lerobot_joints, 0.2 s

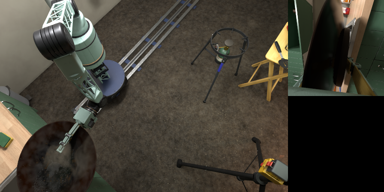R joints 107 60 118 48 -91 -92, -473 -761 1005, -91 -41 4, -4 -2 -100, 65. Torso joints 148. Base. Camera -124 -1192 1981, 18 37 -91, 78 -61 -10
{"j1.pos": 107.4, "j2.pos": 60.1, "j3.pos": 117.6, "j4.pos": 48.1, "j5.pos": -90.8, "j6.pos": -91.6, "grip.pos": 37, "t1.pos": 148.2, "forward.pos": 0.0, "left.pos": 0.0, "turn_left.pos": 0.0}

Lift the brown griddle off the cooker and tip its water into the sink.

{"j1.pos": 108.0, "j2.pos": 61.0, "j3.pos": 116.6, "j4.pos": 48.5, "j5.pos": -92.4, "j6.pos": -91.5, "grip.pos": 0, "t1.pos": 149.0, "forward.pos": 0.0, "left.pos": 0.0, "turn_left.pos": 0.0}
